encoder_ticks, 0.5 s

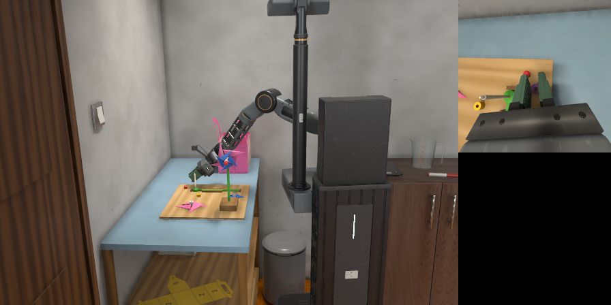R joints -60 59 84 -70 -28 -135, 310 596 62, -5 79 -61, 100 7 1, 16. Torso joints 528. Base. Camera -1595 466 700, 96 -2 -27, -3 -100 -3
1366,2716,3008,1255,1731,507,16,528,0,0,2048

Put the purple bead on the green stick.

1322,2567,3040,699,1744,1021,0,528,0,0,2048
